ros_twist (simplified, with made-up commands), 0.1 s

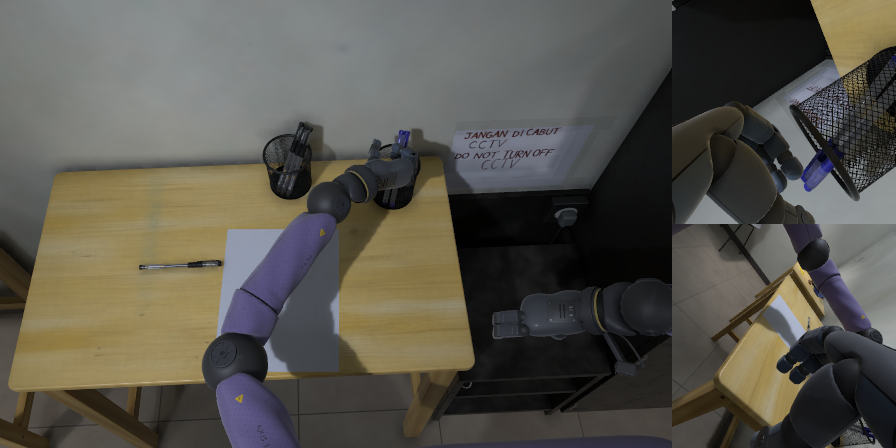R 476 -52 116, 24 13 -96, 7 99 15, 60, tips 17 2 105, 26 78 107, 7 78 107. L 816 111 135, 95 -20 -22, 22 97 5, 18, tips 13 -2 105, 26 -36 98, 7 -36 98. Camera 168 247 1012, 50 -2 -87, -5 -100 -1

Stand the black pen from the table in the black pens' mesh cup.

right_twist: {linear: {x: 0.000, y: 0.000, z: 0.000}, angular: {x: 0.00, y: 0.00, z: 0.00}}
right_gripper: {position: 0.060}
right_thumb: {thumb_x: 0.000, thumb_y: 0.000, thumb_z: 0.000}
right_index: {index_x: 0.000, index_y: 0.000, index_z: 0.000}
right_middle: {middle_x: 0.000, middle_y: 0.000, middle_z: 0.000}
left_twist: {linear: {x: -0.089, y: 0.045, z: 0.065}, angular: {x: 0.05, y: 0.04, z: 0.00}}
left_gripper: {position: 0.018}
left_thumb: {thumb_x: 0.000, thumb_y: 0.000, thumb_z: 0.000}
left_index: {index_x: 0.000, index_y: 0.000, index_z: 0.000}
left_middle: {middle_x: 0.000, middle_y: 0.000, middle_z: 0.000}
